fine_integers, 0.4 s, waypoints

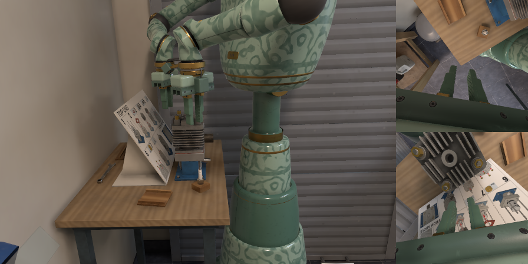R 315 -167 253, 0 -1 -100, 78 62 0, 22. L 351 127 272, 0 0 -100, -97 -24 0, 22. Base. Camera 692 831 485, -42 -85 -31, -89 46 -4
31469,-16674,25308,13674,28248,-81,2235,35107,12680,27153,24758,-19306,13,2236,0,0,0

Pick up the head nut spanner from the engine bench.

35276,-12957,26107,13665,28262,-23,2235,35149,12683,27099,24754,-19302,4,2236,-1,-4,0
